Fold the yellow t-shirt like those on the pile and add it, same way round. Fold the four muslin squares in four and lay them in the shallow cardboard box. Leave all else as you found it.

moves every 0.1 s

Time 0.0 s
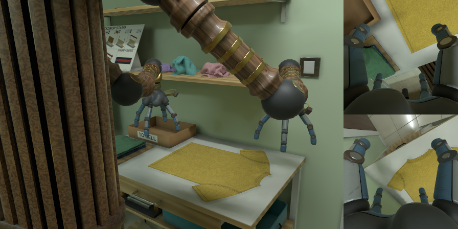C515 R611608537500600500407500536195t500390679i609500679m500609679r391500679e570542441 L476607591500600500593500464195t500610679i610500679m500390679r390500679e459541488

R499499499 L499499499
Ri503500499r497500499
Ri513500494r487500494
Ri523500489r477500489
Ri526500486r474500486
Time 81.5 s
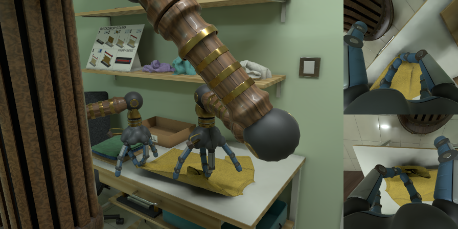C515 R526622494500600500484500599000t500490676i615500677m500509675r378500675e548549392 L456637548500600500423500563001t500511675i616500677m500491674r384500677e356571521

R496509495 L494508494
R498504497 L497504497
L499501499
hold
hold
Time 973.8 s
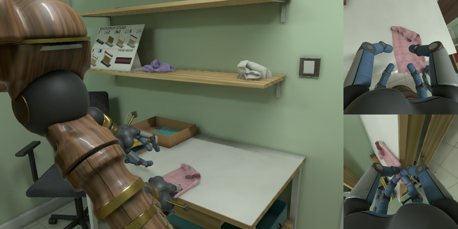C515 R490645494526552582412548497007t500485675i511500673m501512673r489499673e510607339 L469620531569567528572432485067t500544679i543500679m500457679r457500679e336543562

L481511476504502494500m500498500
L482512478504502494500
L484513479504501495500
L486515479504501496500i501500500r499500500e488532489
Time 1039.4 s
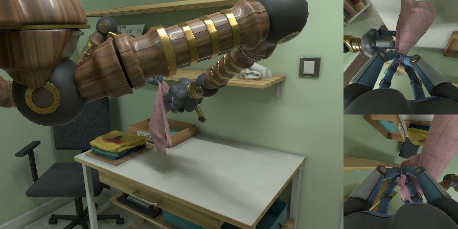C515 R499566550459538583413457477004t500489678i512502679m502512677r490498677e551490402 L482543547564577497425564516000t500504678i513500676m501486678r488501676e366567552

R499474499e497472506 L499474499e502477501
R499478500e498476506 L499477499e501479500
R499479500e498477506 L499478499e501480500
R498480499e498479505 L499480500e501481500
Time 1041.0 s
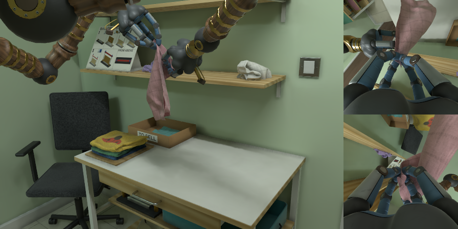C515 R498531550459538583413457477004t500489678i512502679m503512677r490498677e551454402 L482509546564577497425564516000t500504678i513500676m501486678r488501676e366531552

Re498496506 L499497500
hold
L499498499
R498498499
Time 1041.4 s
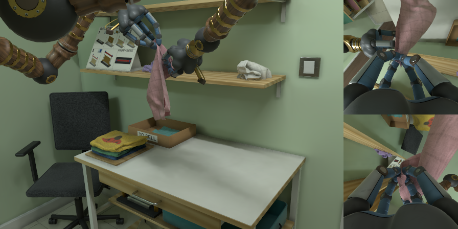C515 R499531550459538583413457477004t500489678i512502679m503512677r490498677e551454402 L482509547564577497425564516000t500504678i513500676m501486678r488501676e366531552

hold
hold
hold
hold
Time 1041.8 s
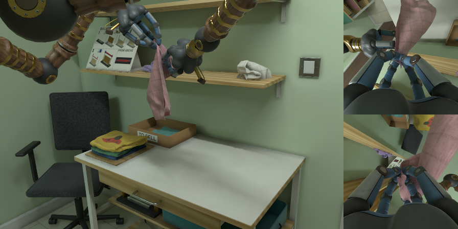C515 R499531550459538583413457477004t500489678i512502679m503512677r490498677e551454402 L482509547564577497425564516000t500504678i513500676m501486678r488501676e366531552

R499500499500500499500 L499500500502502500500
R499501499500501498500 L499502501504504499500
R500501499499501497500 L499503501507507499500
R501502498498501496500 L499504501509509499500
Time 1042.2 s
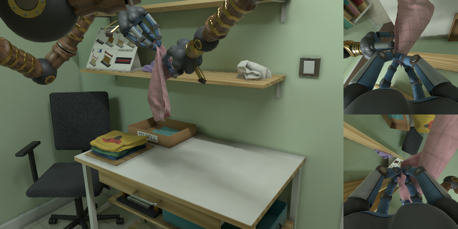C515 R499532550462541583411460478004t500489678i512502679m503512677r490498677e552456401 L482510547565576498427563527000t500504678i513500676m501486678r488501676e365531552

R500502499498501495500 L499505502510509499500
R500503499498501495500 L499506503510509498500
R500502499498501495500 L499505503510510498500
R500502498498501496500 L499505502510510499500
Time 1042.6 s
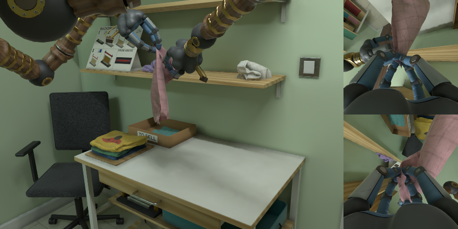C515 R500533550466546582408466481004t500489678i512502679m503512677r490498677e552459400 L482513549566575500434558547000t500504678i513500676m500486678r488501676e362532551

R500502499498502496500e503515500 L499505502510509499500
R500502499498502495500 L499505502510509499500
R500502498499501495500 L499506502510510499500
R500501499499501496500 L499506503509510499500
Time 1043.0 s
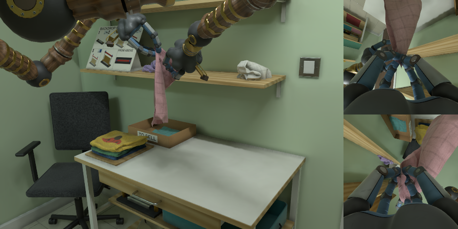C515 R502535549471550582405472484004t500489678i512502679m503512677r490498677e554465398 L482516550567575501443550565000t500504678i512500676m500486678r488501676e359533551

R499502499498501496500 L499505503509509498500
R500502499498501495500 L499505502510509498500
R500501498498501495500 L499505502510509499500
R500501498498502495500 L499505502510509499500
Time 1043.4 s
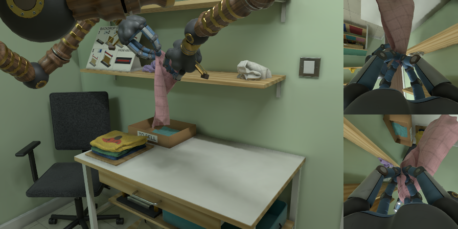C515 R502536549476554580403479486004t500489678i512502679m503512677r490498677e554466399 L483519552568573503454540579000t500504678i512500676m500486678r488501676e356535551

R500501498498502496500 L499505502510509500500
R500501498498501496500 L499505502511509500500e493498502
R500501499498501495500 L499505502511509499500
R500501498498501495500 L499506502510509499500
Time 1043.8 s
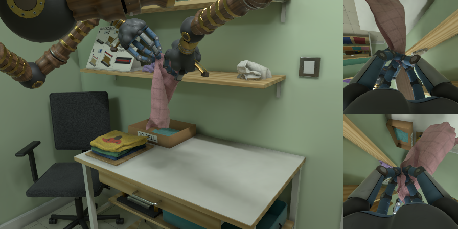C515 R503537549482558579402485489004t500489678i512502679m503512677r490498677e554466400 L483522553569572505466526590000t500504678i512500676m500486678r488501676e353535551

R500500498498501495500 L499506502510509500500
R500500498499501495500 L499505503510509500500
R500501498499501496500 L499505502510509500500
R500501498498502496500 L500505502510509499500
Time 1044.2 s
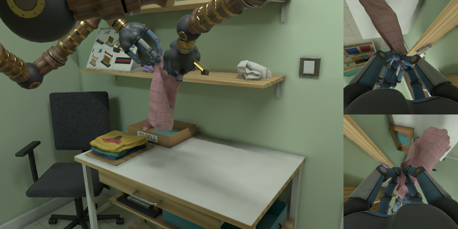C515 R504538548487561578401491490004t500489678i512502679m503512677r490498677e553465401 L483524555569572506480511597000t500504678i512500676m500486678r488501676e350535551

R500500499498502496500 L500505502511509499500
R499500499498501495500 L499506502511509500500
R499501499498501495500 L499505502510509500500
R499501499498501496500 L499505502510509499500
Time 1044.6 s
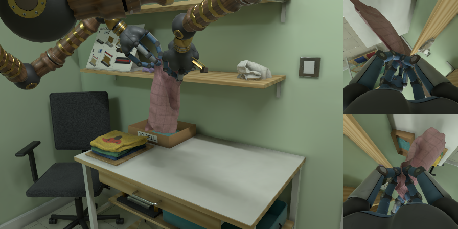C515 R504539548493564577400498493004t500489678i513502679m503512677r490498677e553463403 L483527556571570508494495600000t500504678i512500676m500486678r487501676e347535551

R499501499498501496500 L499506502511509500500
R499500499498501495500 L499505502511509500500
R500500499498502495500 L500505503510509500500
R499500499498502495500 L499505503510508501500
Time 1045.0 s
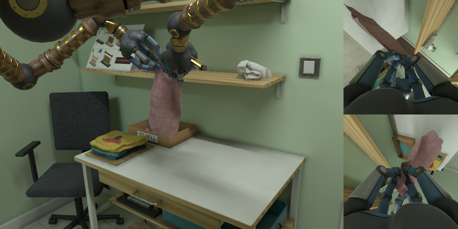C515 R505539548499566575400505495004t500489678i513502679m503512677r490498677e551461406 L483530558571569509508479597000t500504678i512500676m500486678r487501676e344536551

R498500499498501495500 L499505502511508501500
R498500499498501496500 L500506501511509500500
R499500499498501496500 L500505502511509500500
R499500499498501495500 L499505502511508500500
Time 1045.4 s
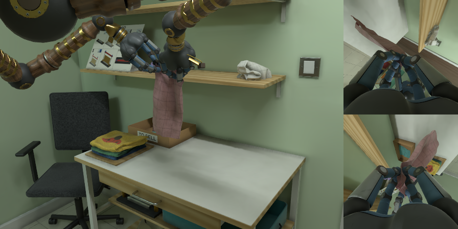C515 R505540548505569573401512496004t500489678i513502679m503512677r490498677e550459410 L483533559572568511521463590000t500504678i512500676m500486678r487501676e342535551

R499500499498501495500 L499505502511508500500
R498501499498501496500 L500505502511509501500
R499501498498502496500 L500506502511509501500
R499501499499502495500 L500505502511508500500
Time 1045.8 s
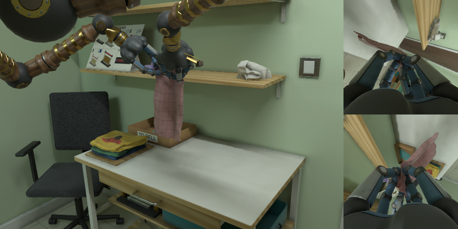C515 R505540548511570571402518498004t500489678i513502679m503512677r490498677e548456413 L483536561573567513533449579000t500504678i512500676m500486678r487501676e339534551

R499501499499501495500 L499505502511508500500
R499500499498501495500 L499505502511509501500
R499500499498501495500 L499506502510509501500e494492503
R499501500498501496500 L500505502510508501500e495493503
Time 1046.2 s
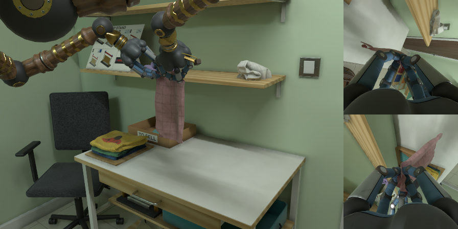C515 R505541548517571569403526498004t500489678i513502679m503512677r490498677e546454417 L483538562574566515544437565000t500504678i512499676m500486678r487501676e336532552

R499502500498502496500 L500505502511508501500
R499503500498502495500 L500505501512508501500
R499503500498501495500 L500506501511508502500
R499502500498501496500 L500505502511508502500
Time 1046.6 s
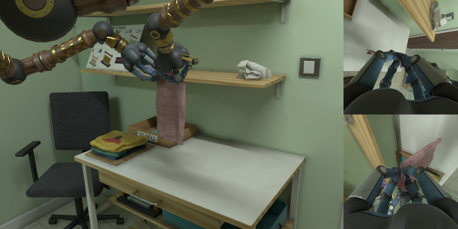C515 R505543549524571566405532499004t500489678i513502679m503512677r490498677e544453422 L484541564574566517553429547000t500504678i512499676m499486678r487501676e334530552

R499502501498501496500 L500505502511508501500
R499503501498501495500 L500505501511508501500
R499504501498501495500 L499505502511508502500
R499504501499502495500 L500505502511508501500
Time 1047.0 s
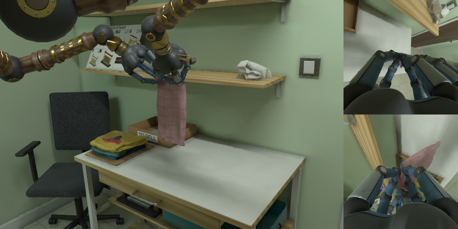C515 R505544550530571564408539500004t500489678i513502679m503512677r490498677e541452427 L484544565574564519559424527000t500504678i512499676m499486678r487501676e332527553

R500504501499502495500 L500505502512508501500
R499504502498501496500 L500505501511508501500
R500503501498501496500 L500504501510507501500e496483506
R499503501498501496500 L500504501509506501500e496474509
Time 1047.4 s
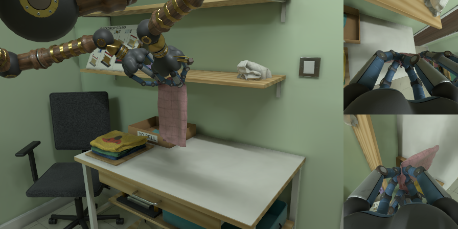C515 R505546551536571561411545500003t500489678i513502679m503512677r490498677e539453433 L484546567575563520563422507000t500504678i512499676m499486678r487501676e329523554

R499503500 L500502500507504501500e498476508
R499502499500501499500 L499502499504503501500e500482506
R500500499500501499500
hold
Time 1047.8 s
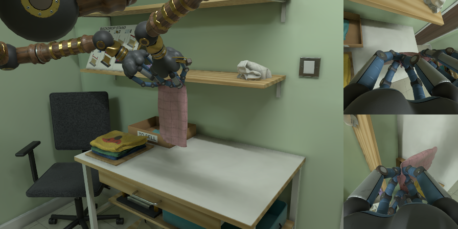C515 R505547551538570560412547501003t500489678i513503679m503512677r490498677e537453435 L484547567575562521564423501000t500504678i512499676m499486678r487501676e327516557

hold
hold
hold
hold
R501499497 L501499498
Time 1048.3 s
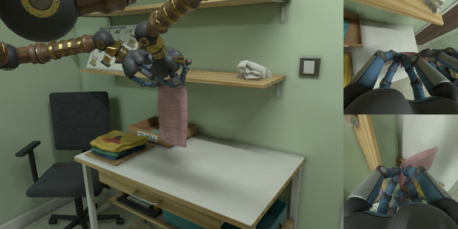C515 R505547551538570560412547501003t500489678i513503679m503512677r490498677e537453435 L484547567575562521564423501000t500504678i512499676m499486678r487501676e327516557

L502499498501500500500
R501499498
hold
hold
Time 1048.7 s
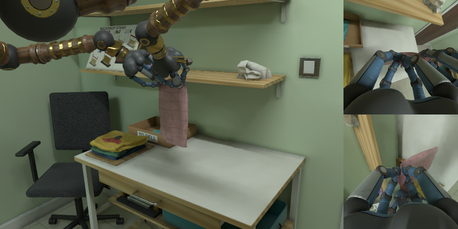C515 R505547551538570560412547501003t500489678i513503679m503512677r490498677e537453435 L484547567575562521564423500000t500504678i512499676m499486678r487501676e328516557

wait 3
L500499498
R492497488e500496499 L492496488e494484504
R477492470e500490494 L477491470e482479502
R488496483e500496498 L487495484
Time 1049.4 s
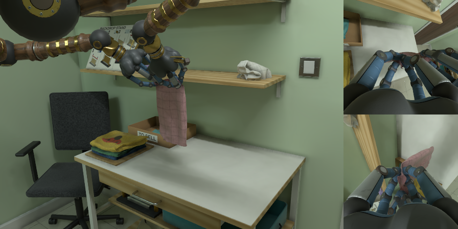C515 R501546546537570560411546501003t500489678i513503679m503512677r490498677e537450433 L480546561575562521564423500000t500504678i512499676m499486678r487501676e323511557

R522509527e499514510 L522509526
R524510530 L526511529
R489497483 L489497483
R480490472 L478490473
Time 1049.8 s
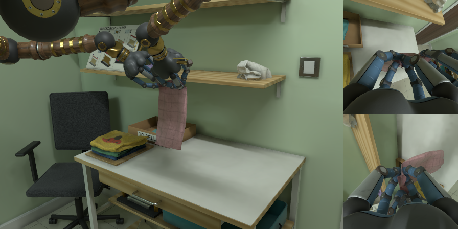C515 R503548549537571560411546501003t500489678i513503679m503512677r490498677e537452434 L483548565575563521564423501000t500504678i512499676m499486678r487501676e325510558

R511500512e499507506 L510500513
R526508532 L527509532
R511504511 L510504511
R494497490 L493496490
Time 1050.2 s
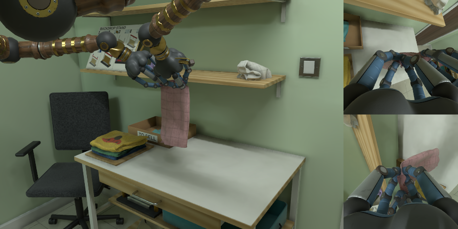C515 R507549554538571560411546501004t500489678i513503679m503512677r490498677e537453436 L486549569575563521564423501000t500504678i512499676m499486678r487501676e329509559

R491493487 L491493488
hold
hold
hold
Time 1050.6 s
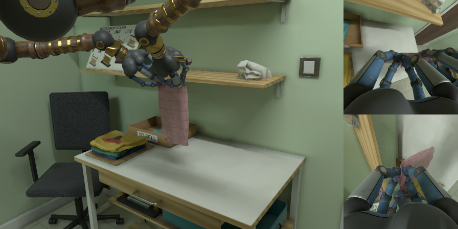C515 R505547551538570560412547501004t500489678i513503679m503512677r490498677e537452435 L484547567575562521563423500000t500504678i512499676m499486678r487501676e327509559

hold
hold
hold
L499498497
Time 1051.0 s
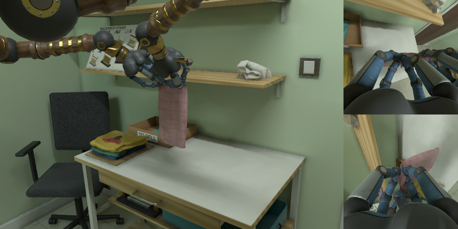C515 R505548551538570560411547501004t500489678i513503679m503512677r490498677e537452435 L484548567575562521564423500000t500504678i512499676m499486678r487501676e327509559

R499498497 L499497497
R499498498 L499498497
hold
hold
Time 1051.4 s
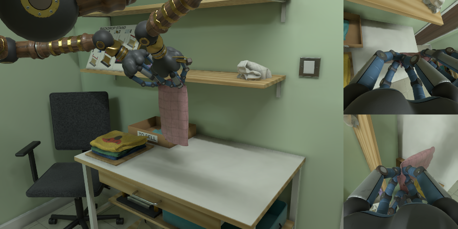C515 R505547551538570560412547501004t500489678i513503679m503512677r490498677e537452435 L484547567575562521564423500000t500504678i512499676m499486678r487501676e327509559

hold
hold
hold
hold
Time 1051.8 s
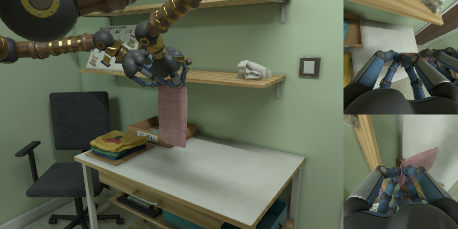C515 R505547551538570560412547501003t500489678i513503679m503512677r490498677e537452435 L484547567575562521564423500000t500504678i512499676m499486678r487501676e327509559

L500499499
hold
hold
hold
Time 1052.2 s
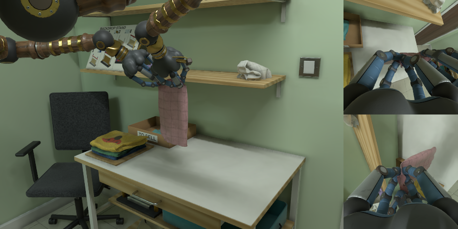C515 R505547551538570560412547501004t500489678i513503679m503512677r490498677e537452435 L484547567575562521564423500000t500504678i512499676m499486678r487501676e327509559

hold
hold
hold
hold
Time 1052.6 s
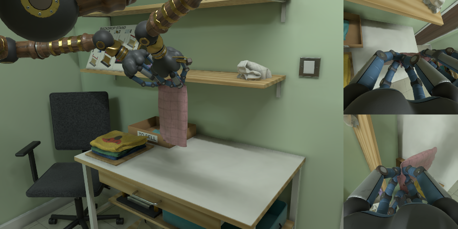C515 R505547551538570560412547501004t500489678i513503679m503512677r490498677e537452435 L484547567575562521564423500000t500504678i512499676m499486678r487501676e327509559

hold
hold
hold
hold
hold
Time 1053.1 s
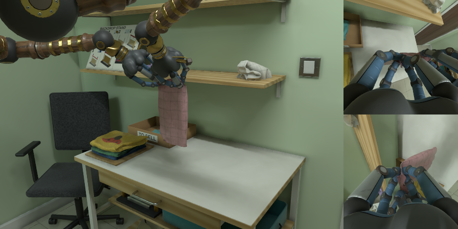C515 R505547551538570560412547501004t500489678i513503679m503512677r490498677e537452435 L484547567575562521564423500000t500504678i512499676m499486678r487501676e327509559

hold
hold
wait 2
R479489472 L479489472
R458480446e507495485 L459480446
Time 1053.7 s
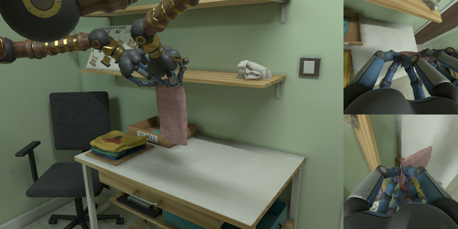C515 R499545544537570560411546501004t500489678i513502679m503512677r490498677e537451433 L478545559575562521564423500000t500504678i512499676m499486678r487501676e324509558

R454475442e508498486 L454474442
R467480457e505503493 L467479457
R505503504e505518501 L505503504
R542528551e504531510 L543529551e531506507
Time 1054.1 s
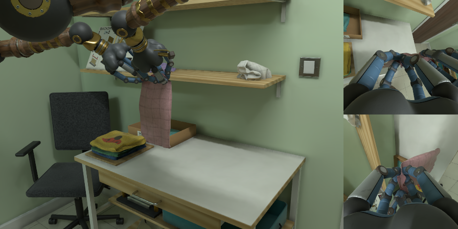C515 R492541535538570561412547501004t500489678i513502679m503512677r490498677e540453430 L472541551576562522563423500000t500504678i512499676m499486678r487501676e316509556

R557539569 L557539569e541507508
R542529550e502535511 L541528550
R517511519 L516511520e515490505
R487489481 L486490483e492481503
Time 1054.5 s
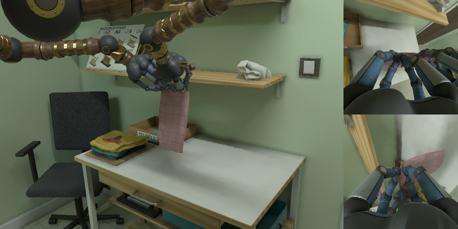C515 R507552554537571559411546501004t500489678i513502679m503512677r490498677e541465435 L487552570575563521564423501000t500504678i512499676m499486678r487501676e329508559

R465475455 L464475456e476487498
R458472446 L457472446e472495495
R460475449 L460475449e476496494
R485491480 L485491479
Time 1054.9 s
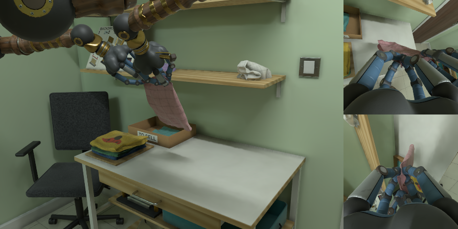C515 R490540531538570561412547501004t500489678i513503679m503512677r490498677e542457429 L469540547576561522563422500000t500504678i512499676m499486678r487501676e316505557

R524515529 L525515529
R551533563e499529514 L553533562
R546528553e498522512 L545528554
R501497497e501497497 L500497499
